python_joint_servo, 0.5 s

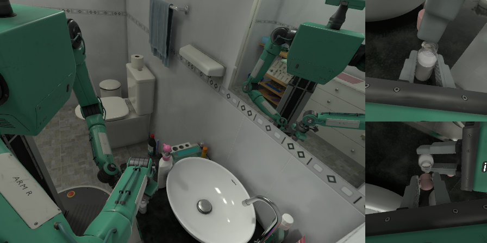R joints 64 35 -107 110 53 -62 -152, 436 -101 117, 7 12 -99, -85 52 1, 23. L joints 4 12 -66 87 -55 -35 74, 431 -104 45, 79 -46 -41, -50 -86 -1, 29. Torso joints 739. Base. Camera 487 -559 852, 10 80 -60, 99 -3 13
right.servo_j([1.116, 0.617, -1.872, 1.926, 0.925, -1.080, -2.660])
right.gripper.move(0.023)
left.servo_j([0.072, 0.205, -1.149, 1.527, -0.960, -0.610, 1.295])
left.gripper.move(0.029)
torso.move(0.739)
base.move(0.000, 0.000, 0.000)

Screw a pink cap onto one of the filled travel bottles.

right.servo_j([1.111, 0.612, -1.894, 1.919, 0.922, -1.077, -2.704])
right.gripper.move(0.013)
left.gripper.move(0.020)
